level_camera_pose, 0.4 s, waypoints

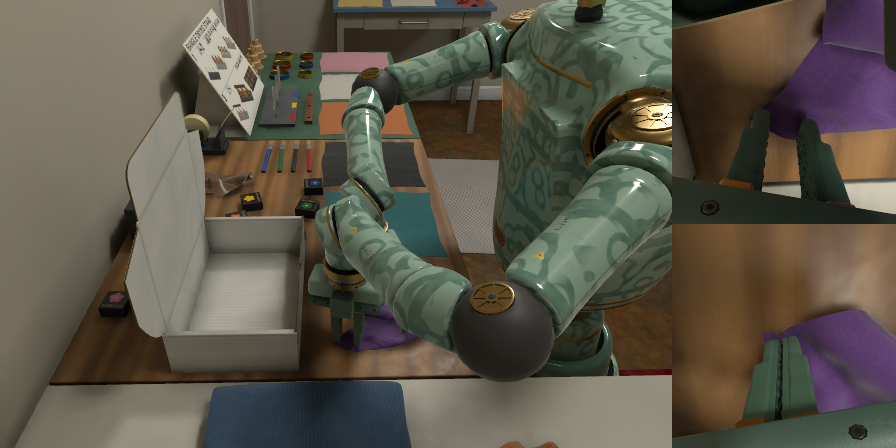R 48 634 698, 0 100 1, 98 0 21, 1. L 17 623 589, 2 100 -1, 97 -2 -24, 22. Base. Camera 648, 0 57 82, 100 0 0
R512659424500600501598500521001 L504656397502600499597498476022 B500500500

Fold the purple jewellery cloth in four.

R512659424500600501598500521000 L504658397502600499597498476022
